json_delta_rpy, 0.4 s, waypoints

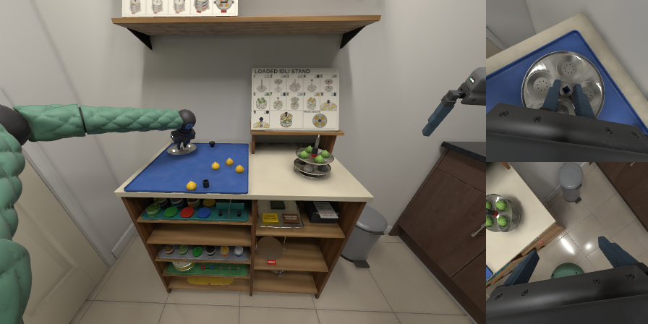R 571 -359 281, 33 -9 -94, -26 -97 0, 110. L 868 544 32, 32 47 -82, 83 -55 0, 25. Base. Camera 148 21 398, 85 20 -49, 23 -97 0

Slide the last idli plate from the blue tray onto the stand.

{"right": {"position": {"x": 0.4, "y": 0.3, "z": -0.2}}, "left": {"position": {"x": -0.7, "y": -0.3, "z": 14.0}, "rotation": {"roll": 0.0, "pitch": -0.1, "yaw": 0.0}, "grip": 0.00}}
